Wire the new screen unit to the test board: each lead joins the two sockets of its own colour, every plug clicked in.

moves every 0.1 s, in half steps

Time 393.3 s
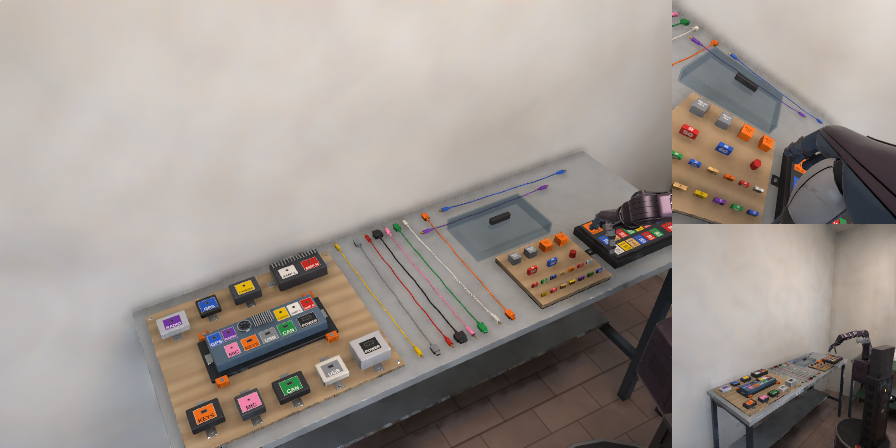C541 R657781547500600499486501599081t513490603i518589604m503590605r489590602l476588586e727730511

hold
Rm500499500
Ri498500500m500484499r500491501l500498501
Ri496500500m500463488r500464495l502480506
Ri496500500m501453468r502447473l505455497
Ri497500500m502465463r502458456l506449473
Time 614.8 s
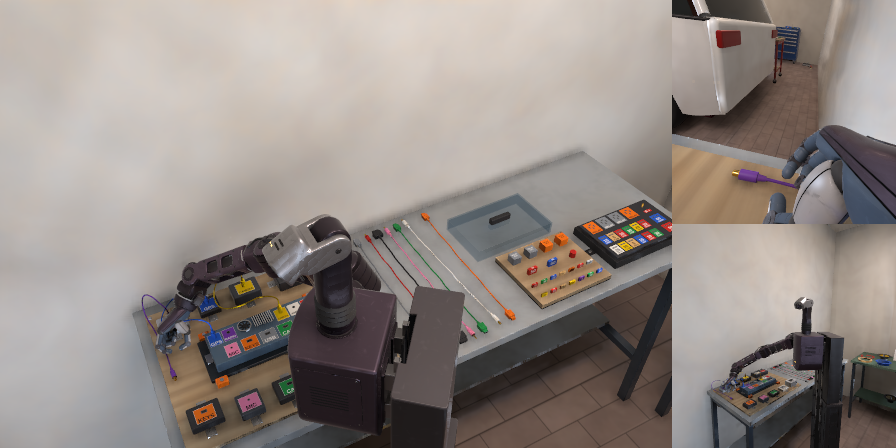C541 R380816498516583446404500471008t514525591i515554592m506536563r492534556l482533549e450751514

R499444497
R500422500
R503414499
R501410498
R501410498
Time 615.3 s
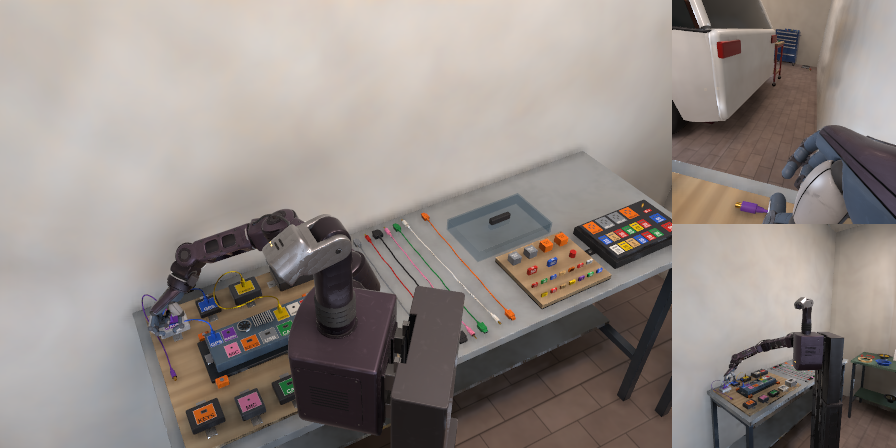C541 R380797498516583446404500471008t514525591i515554592m506536563r492534556l482533549e456740523

R501422498
R501434498
R501460498
hold
R501498498
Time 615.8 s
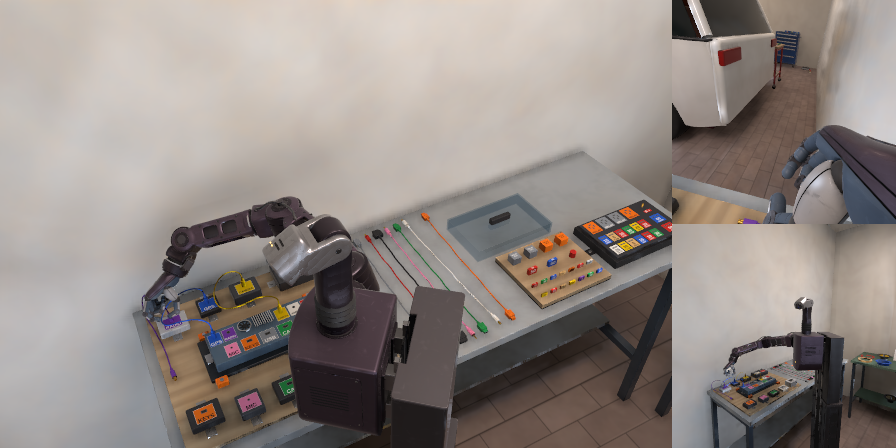C541 R380785498516583446404500471008t514525591i515554592m506536563r492534556l482533549e458734526

hold
hold
B500499504
B499498516
B498496533
B497494548
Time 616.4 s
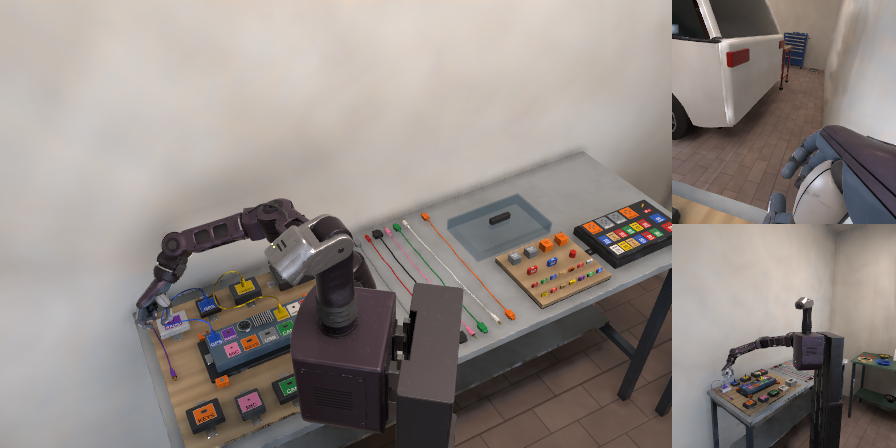C541 R375785491520583447406500465008t514525591i515554592m506536563r492534556l482533549e453734525

B497492559
B496491566
B496491566
B497492561
B497493552
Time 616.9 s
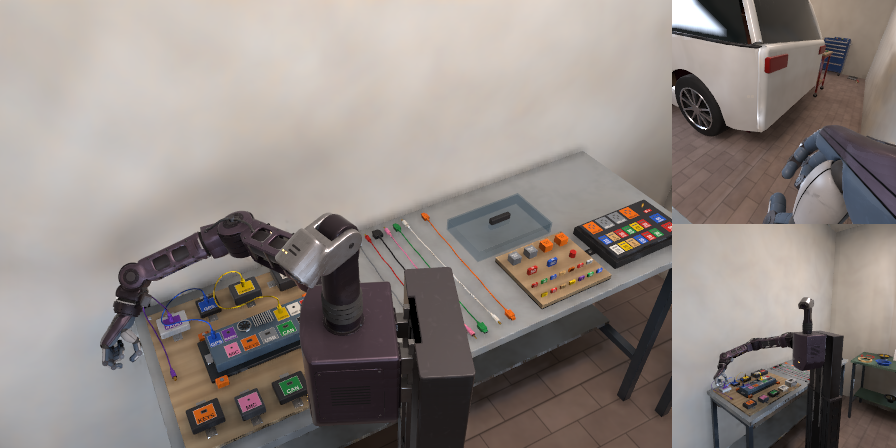C541 R364785464532583454417500444008t514525591i515554592m506536563r492534556l482533549e432734515

B498495539
B499497523
hold
hold
hold
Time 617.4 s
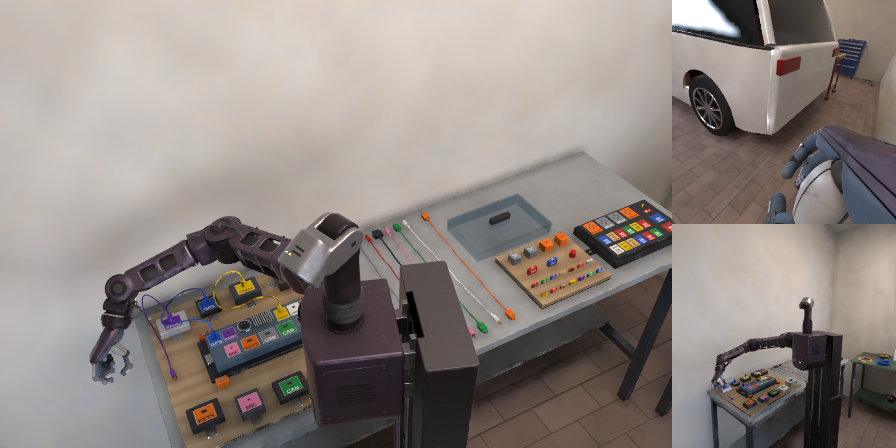C541 R362785457534583455421500439008t514525591i515554592m506536563r492534556l482533549e425734511

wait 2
R503502503
R511504525498504499500
R527508561496512499500e543512541
R544510605494518498500e570516563
R558504634498522499500e592510574
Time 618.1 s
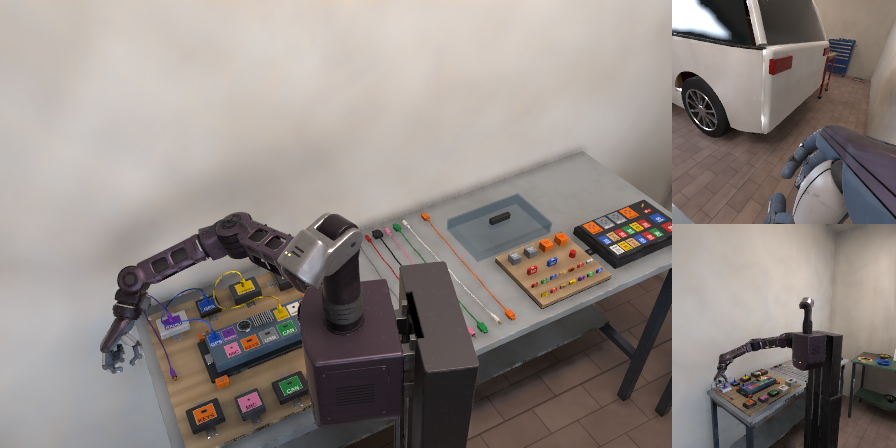C541 R366787468532582452417499445008t514525591i515554592m506536563r492534556l482533549e433736517

R559496637502520501500e596498567
R549488608506516502500e576490550
R530490562e546490527
R514496523503504499500
R503500503
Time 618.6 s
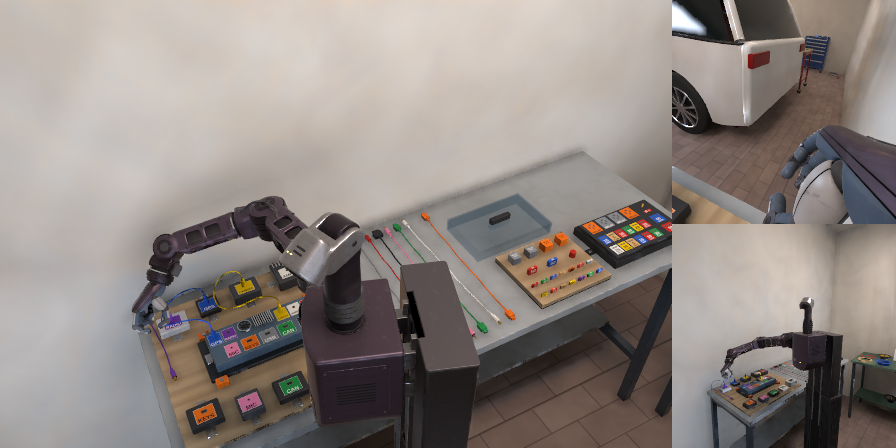C541 R376785490525583450411500454008t514525591i515554592m506536563r492534556l482533549e448734528

hold
hold
R497526501
R496552505
R495578509
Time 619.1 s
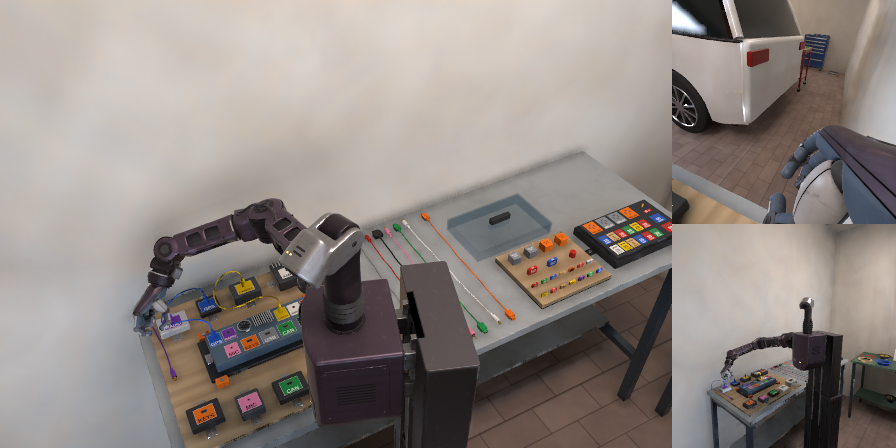C541 R376790491526583450411500455008t514525591i515554592m506536563r492534556l482533549e447737527

R494590511
R494600511
R494596511
R495584509
R496566507
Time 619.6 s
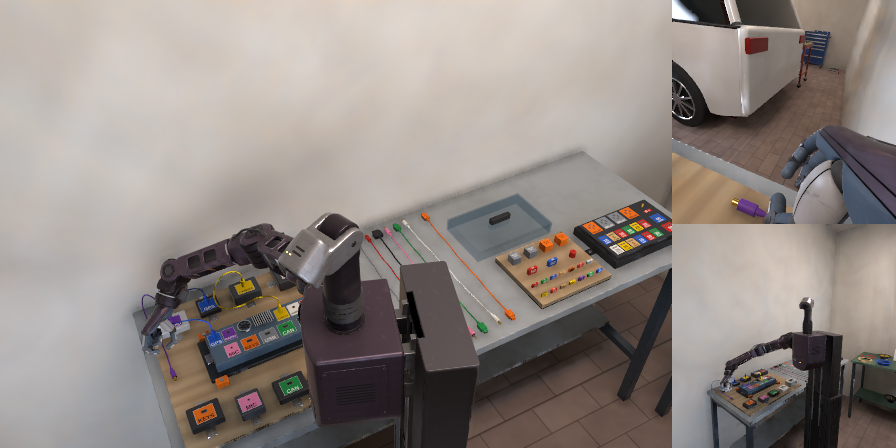C541 R374812494526582450411500455008t514525591i515554592m506536563r492534556l482533549e441749518

R499536504
R500514500
hold
hold
R504516487502498501500
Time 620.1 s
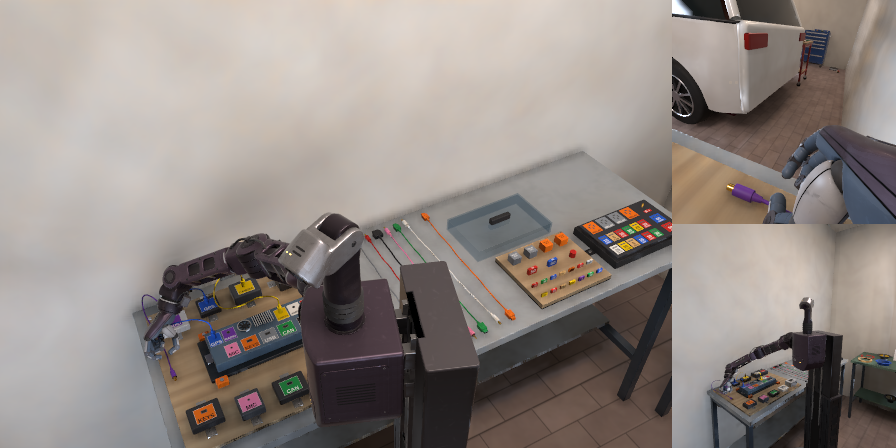C541 R374816494526583450411500455008t514525591i515554592m506536563r492534556l482533549e440752515

R509532478502496501500
R513540473500496500500
R511536478
R508528482
R507520485
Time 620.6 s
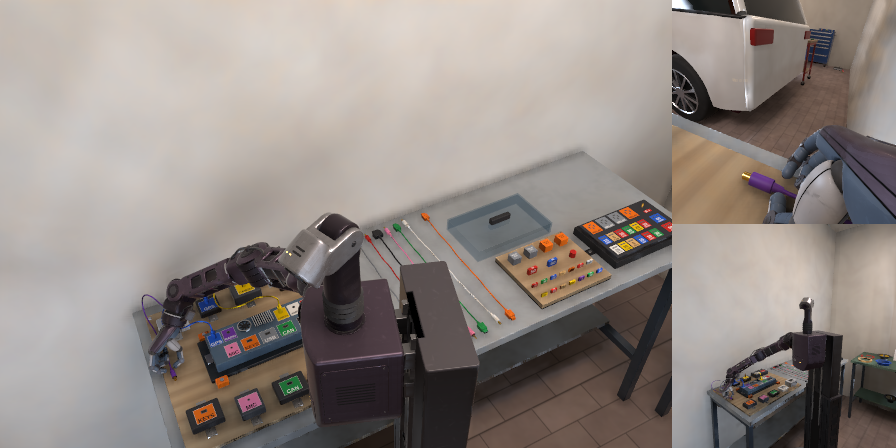C541 R376825489527583450412500453008t514525591i515554592m506536563r492534556l482533549e440757513

R505512491
hold
hold
hold
Rt500505500i500495500
hold
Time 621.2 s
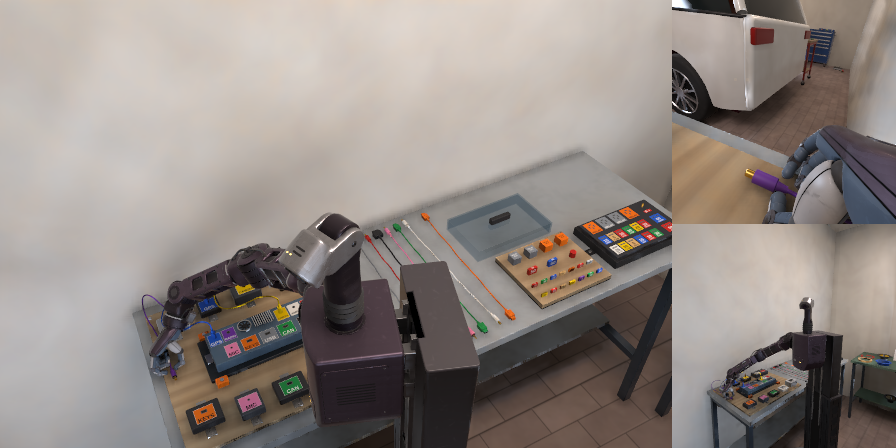C541 R376825489526583451412500453007t515526590i515553592m506536563r492534556l482533549e440757512

Ri500495500
Ri500495500
Ri500495500
Rt499497500i500497500
Rt500502498i501496498m500500499r500500499
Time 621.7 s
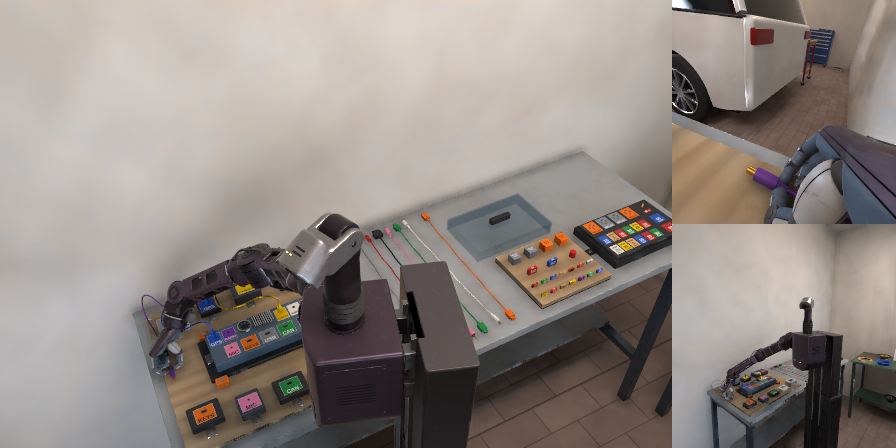C541 R376825489526583450412500453001t515529591i515547592m506536563r492534556l482533549e440757512

Rt501508496i502492495m500500497r500500497l501500498
Rt501513494i502489493
Rm500500497
Rt501510496i501491495m500500497r500500498l500500498
Rt501510495r500500498
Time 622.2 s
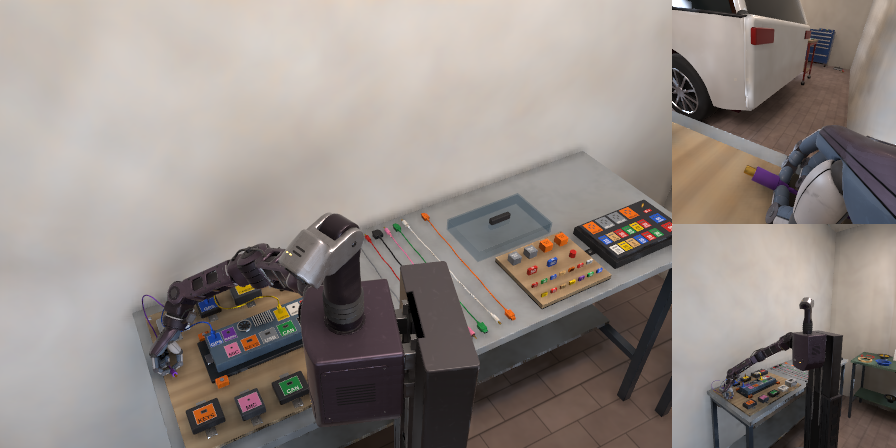C541 R376825489526583451412500453000t515531589i517545591m506536559r492534553l482533547e440757512

Ri501490494m500500497r500500498l500500498
Rt501511495r500500498l500501498
Rm500500497r500500498
R501500498
R501484498502498501500m500501498r500500498l500501498
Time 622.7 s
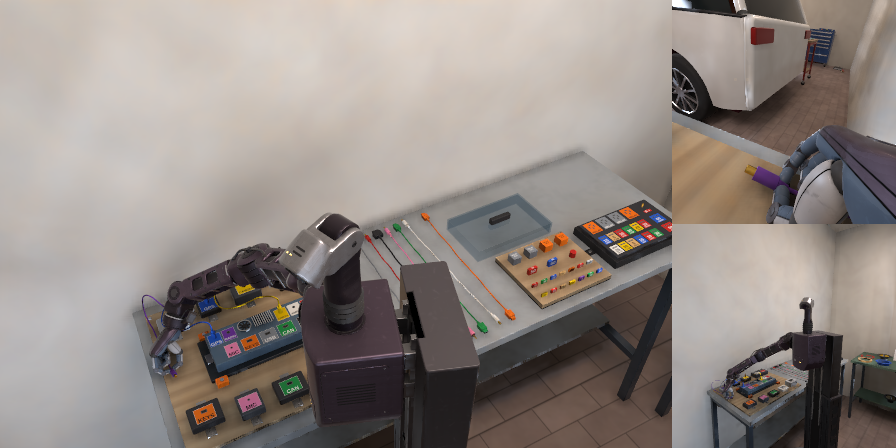C541 R376825489527583451412500453000t514531590i516545591m506536554r492534550l482534545e440757512

R501458498e513466531
R504440501508498507500t502507497i501493497m500501499r499501498e528448549
R510434503517498514500t501504498i500495498m500501499e540438559
R515438505525498521500e544436558
R518440504530498524500t501506497i500494496r500501499
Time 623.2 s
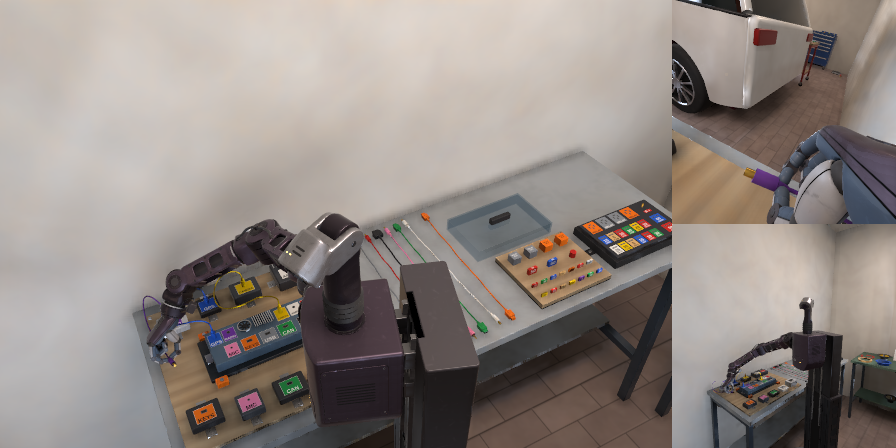C541 R378813490520590460413498451000t514531590i516545592m506538553r491535547l482535543e447746523

R518442504530496524500t502507497i502492496
R516442501529496526500t502509496i502491495r500501500
R518446504530496524500t502510495i501490494r500501500
R522450505530496524500t502511494
R523456505530496524500t502512494i502489493
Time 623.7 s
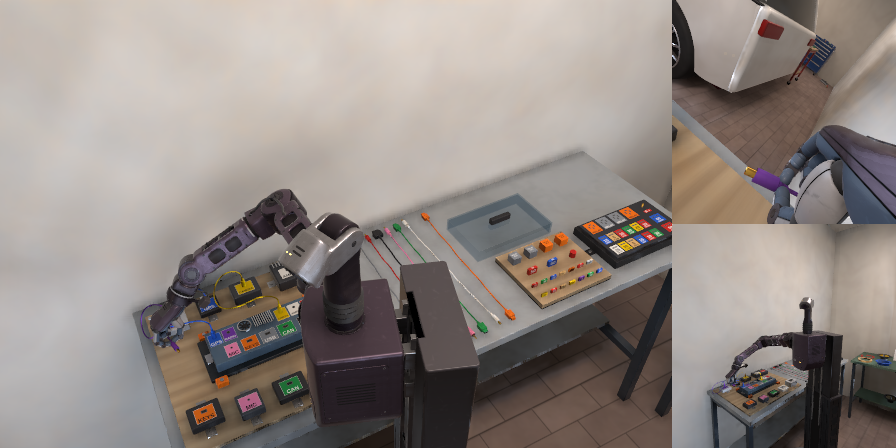C541 R381800492501599486415494448000t514531590i516544591m506538553r492536547l482535543e457732532

R525460506532498523500
R527466509532498523500t502511495i502490494
R529470514532500523500t503512494i502489493
R531478514532500523500t503510495i502491494
R531480514532502523500t502507497i501493496
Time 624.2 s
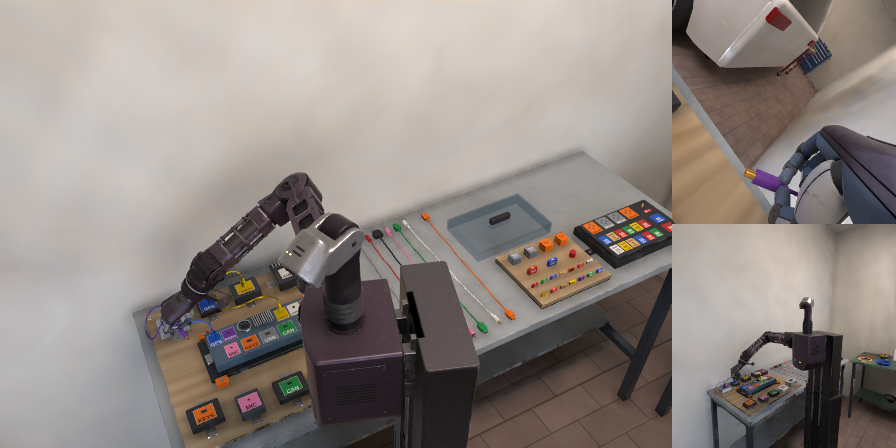C541 R388792496482597513417492445000t513531590i516544592m506538553r492536547l482535543e466724536

R532484517532502523500t503508496i502492495
R534486519532502523500t502510495i502491494
R536490520532502523500t502508496i502492495
R536492520534502524500t502507497i502493496
R534492517532504523500t502506497i501494497
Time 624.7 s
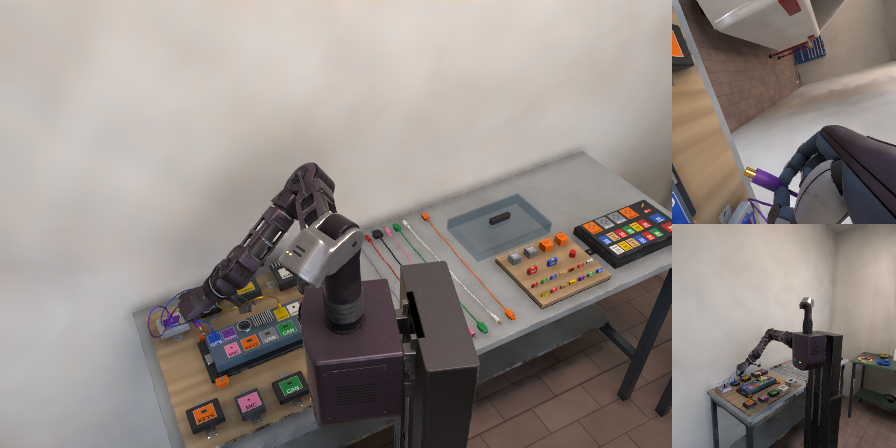C541 R395788502464585539418491444000t514531590i517545592m506538553r492536547l482535543e473719537

R536494520532504523500
R536494520532504523500
R536494520534502524500
R536494520534502524500
R535496522532504523500
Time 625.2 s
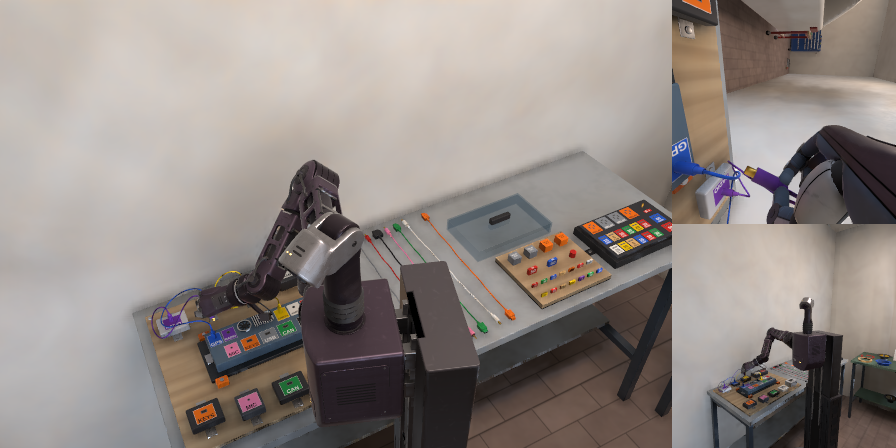C541 R404785508451563560418490444000t514531590i516545592m506538553r492536547l482535543e476718538

R533508521532504523500
R532524519531504522500
R524544512522502516500
R511556504512500508500
R503548499
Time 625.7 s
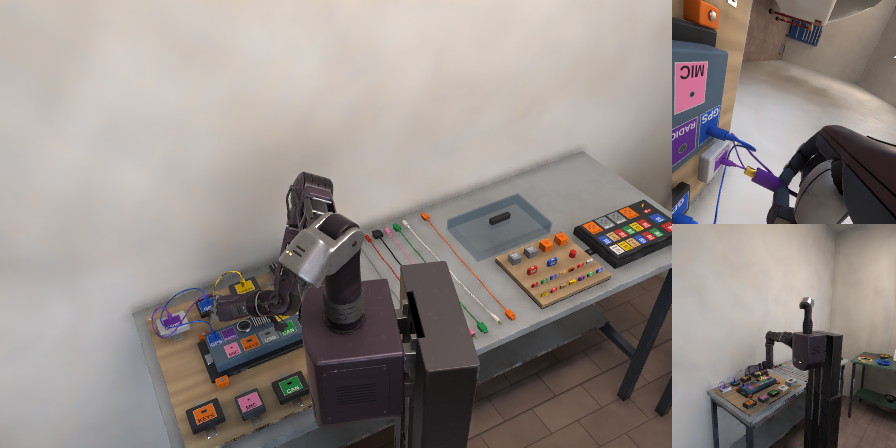C541 R410791513444541572418489443000t514531590i516545592m506538553r492536547l482535543e472725537

R501526498
hold
hold
hold
R498520499499500502500
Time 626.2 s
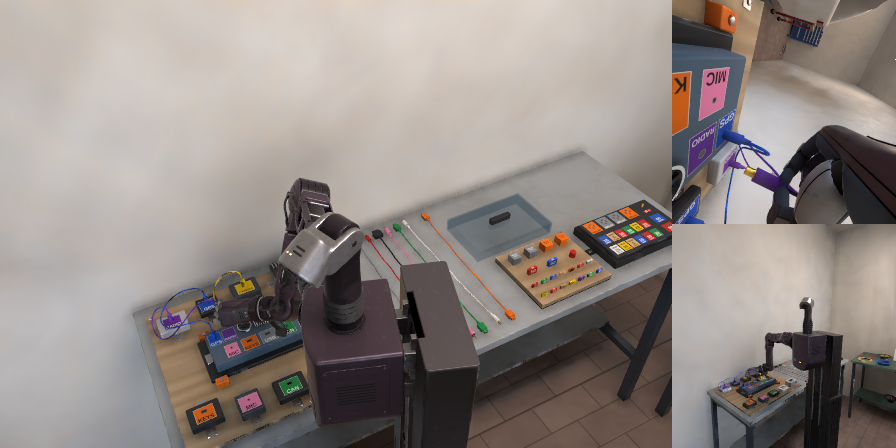C541 R410795513444540572419489443000t514531590i516545592m506538553r492536547l482535543e471728536

R495540503497500503500
R495550503496500505500
R497546503
R500530500499500504500
hold
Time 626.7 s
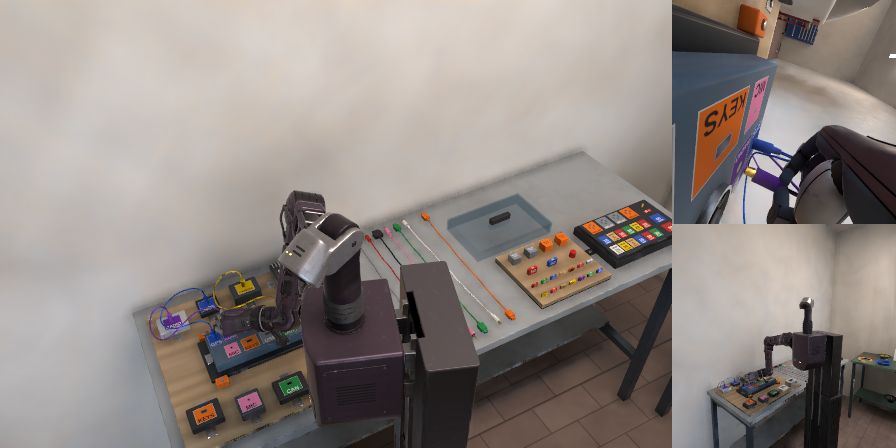C541 R409804514443540572419485443000t514531590i516545592m506538553r492536547l482535543e468735535

R501502498
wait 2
R499506497501500498500
R499510497
R501510496
R504508493
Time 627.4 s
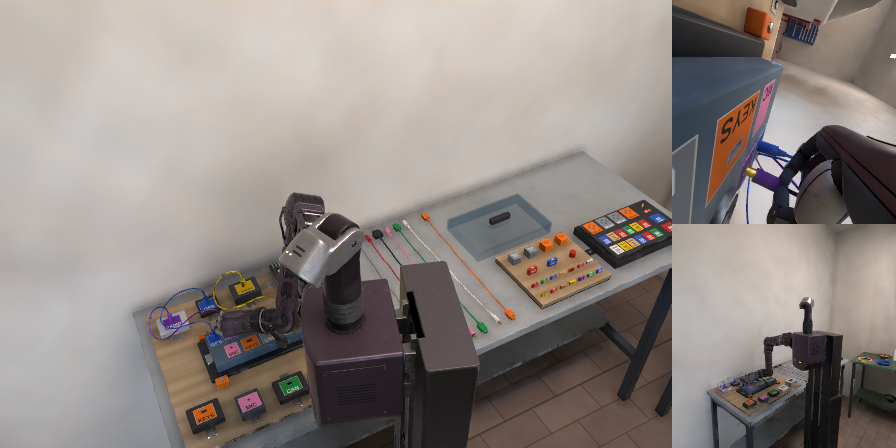C541 R409806514443540572419486443000t514531590i516545592m506538553r492536547l482535543e467736534

R507508492
R507508490
Rt502508496i501492495
Rt503509496i502491494
Rt503510495i502490493
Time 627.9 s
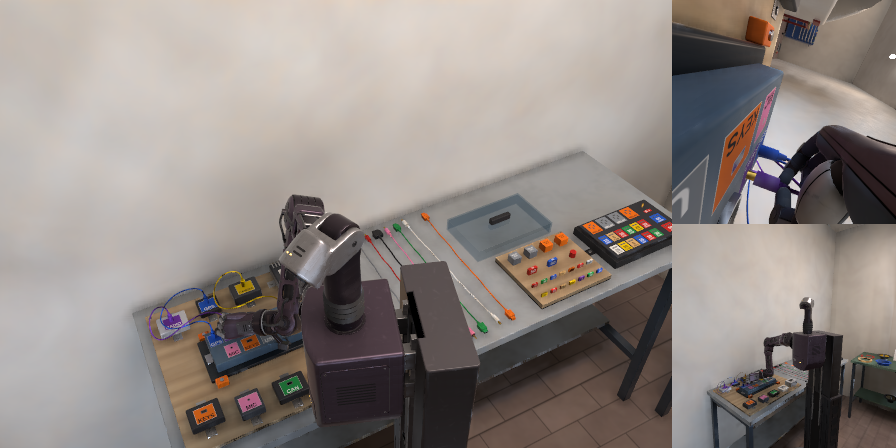C541 R410806513443540572419485443000t512531590i516546593m506538553r492536547l482535543e467737534

Rt504511495i503488493
Rt504512494i503487492
hold
R501510496499500502500i503487491
R503516497499500504500e508518496
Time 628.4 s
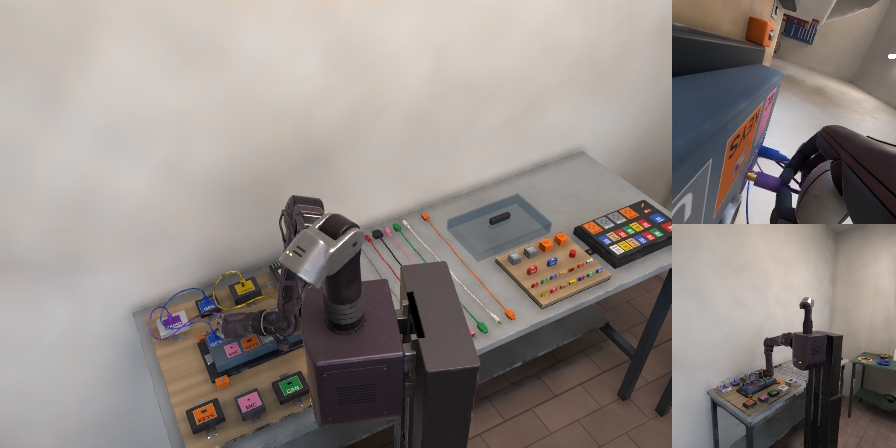C541 R410806512442539572419484443000t511532590i515546593m506538553r492536547l482535543e467738534

R505520497497502503500e512524495
R504524499e510522495
R502520501500500500500
R501518503
hold
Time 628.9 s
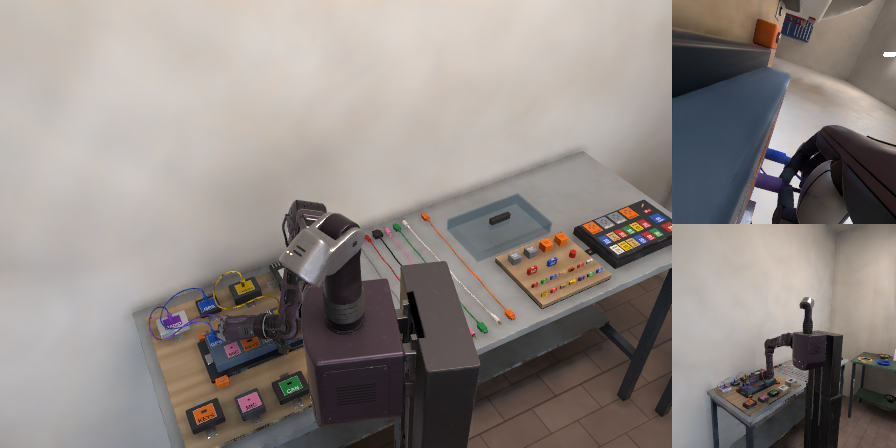C541 R410808512442539571419482444000t510532589i515546593m506538553r492536547l482535543e468741533

hold
R503506499
R501500498t505509496i502489493m500499501r500500501l500500501
Rt505502499i501497497m500499504r500498503l501499503
Rt503496501i499505499m500498507r500497505l501498506
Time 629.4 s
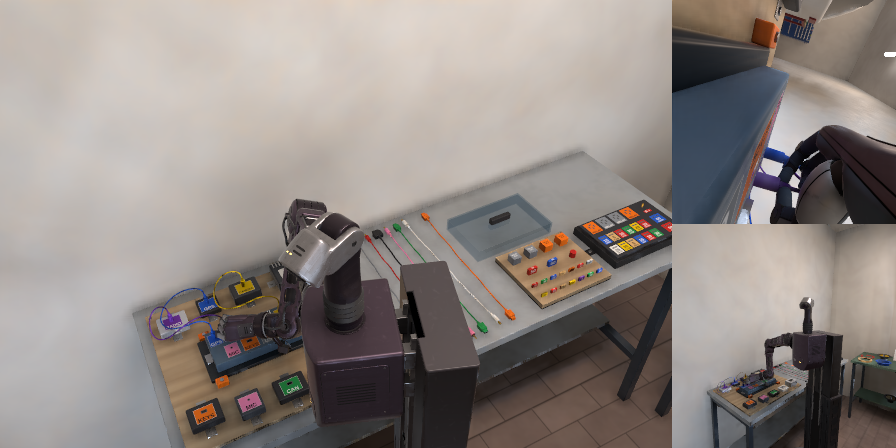C541 R410808512442539571419483444000t512532590i516547592m506537555r492535549l482534545e469740533

Rt503494501i499506499m500500506r500499504l500499504
Rt503494501i498506499m499500505r500500503
Rt504495501i499503500m499500504r500500502l500500501
Rt501499500m500500502l500499502
Rm500500501r500500502
R505496491t499501500
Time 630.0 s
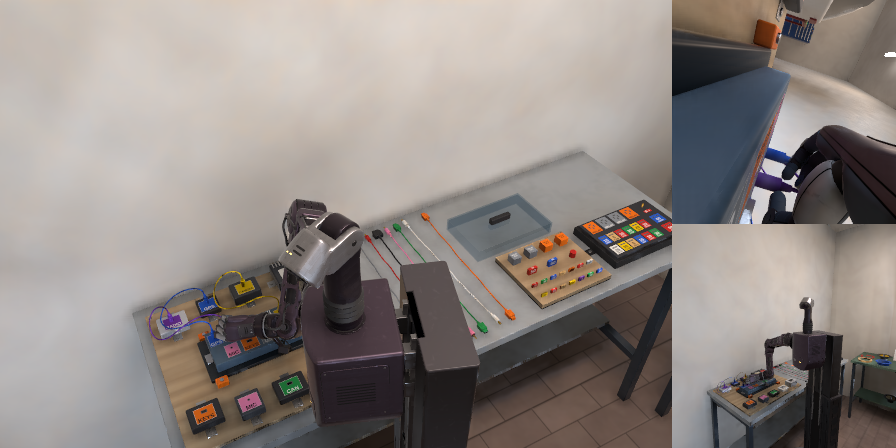C541 R410808512442539571419483444007t515526591i515553592m505536562r492534554l482533549e469741533

R514490482e516502503
R522484471r500500501e528508503
R524482470e537512502
R519484475e529510501
R511492487e516504501
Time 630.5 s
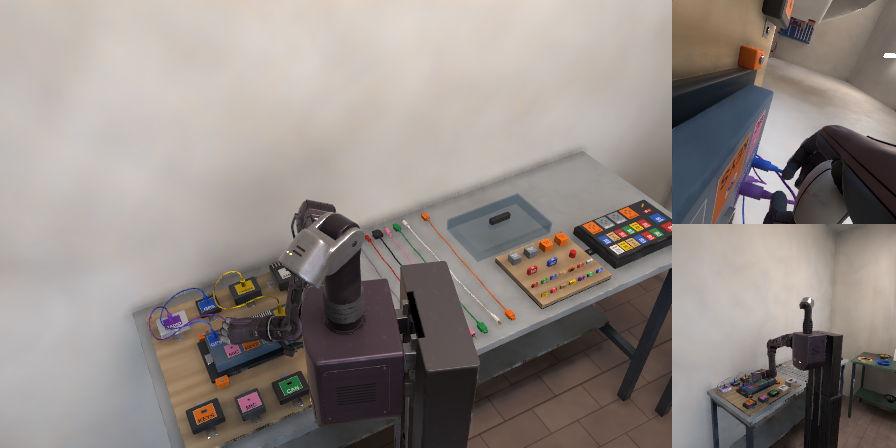C541 R415805507442539571419483444006t514526591i515553592m505536562r492534555l482532550e474742534

hold
hold
hold
R501496498
R499484497e500484500
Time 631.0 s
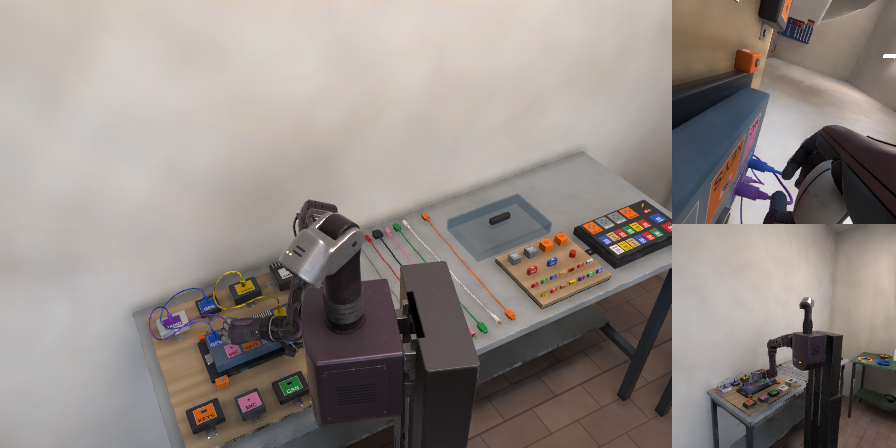C541 R415804507442539571419483444006t514526591i515553592m505536562r492534555l482532550e475742534

R499466497e500466500
R501452498e500452500
R501446498e499446502
R501446498e499446502
R499452497e500452500
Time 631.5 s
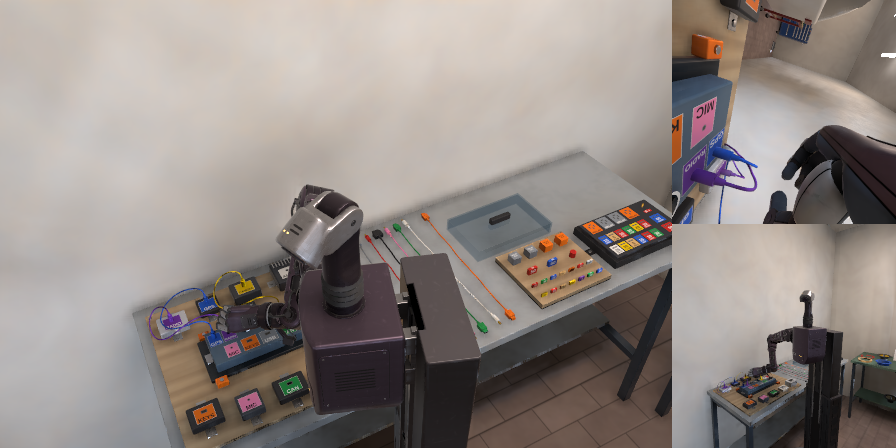C541 R415792507442539571419483444006t514526591i515553592m505536562r492534555l482532550e475731534

R499454497e500454500
R501464498e501462498
R501478498e501474496
hold
hold
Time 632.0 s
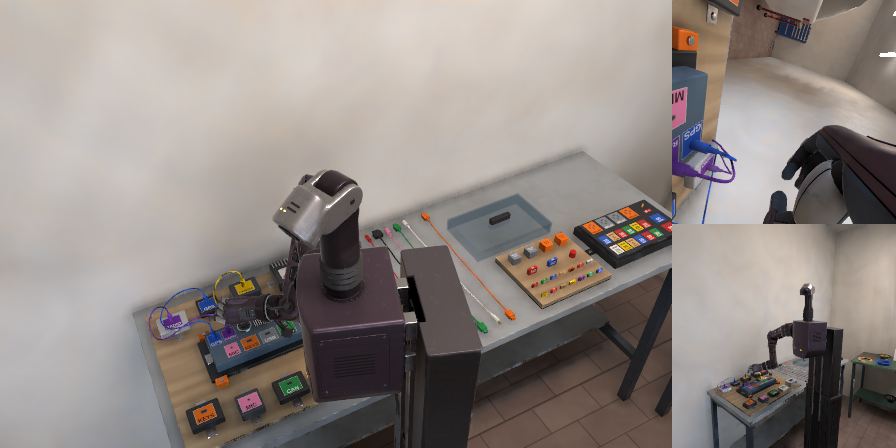C541 R415786506442539571419483444006t514526591i515553592m505536562r492534555l482532550e475723533

hold
hold
hold
hold
B496498499
B491496497
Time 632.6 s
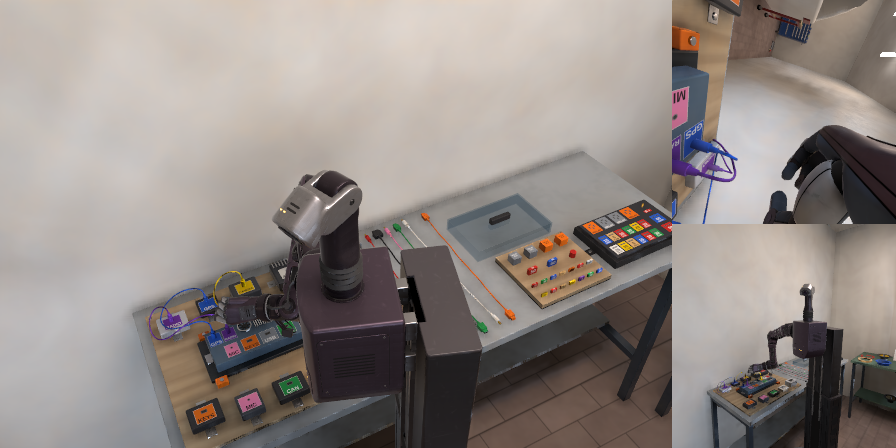C541 R416786507442539572419483444006t514526591i515553592m505536562r492534555l482532550e476723534

B485493496
B480490494
B474487492
B469485491
B464483490
